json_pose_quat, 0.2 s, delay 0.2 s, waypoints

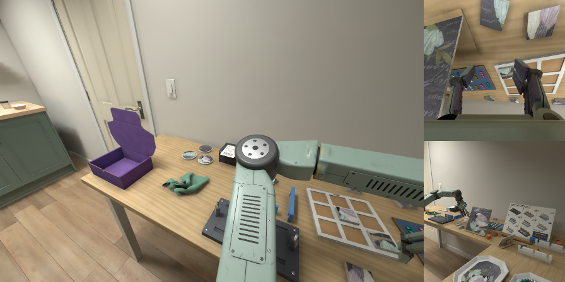R 621 -322 120, 26 -20 -94, 21 97 -15, 76. Base. Camera 236 42 526, 78 41 -47, 46 -89 0
{"arm": {"position": [0.621, -0.322, 0.120], "rotation": [0.143, 0.093, 0.982, -0.087], "gripper": 0.076}, "base": [0.000, 0.000, 0.000]}

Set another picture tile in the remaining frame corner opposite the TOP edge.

{"arm": {"position": [0.552, -0.326, 0.075], "rotation": [0.023, 0.208, 0.978, -0.011]}}
